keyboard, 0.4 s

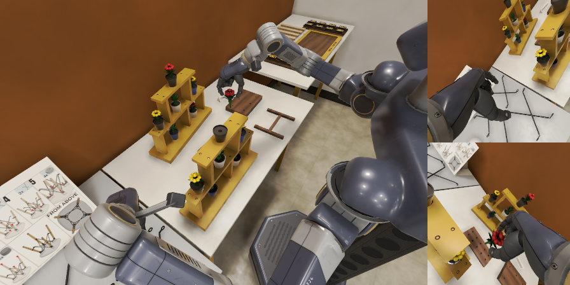R 50 485 686, -1 100 1, -98 -1 20, 30, tips 15 14 124, 15 75 125, 7 44 66, -10 41 59, -21 40 54. L -182 490 200, 1 100 0, 46 0 -89, 51, tips 15 -1 124, 15 -92 125, 6 -43 74, -10 -40 66, -21 -39 59. Base. Camera 846, -2 74 67, 100 2 0

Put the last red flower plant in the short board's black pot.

R> a19 r42 s81 q10 x15 L> a19 f4 s30
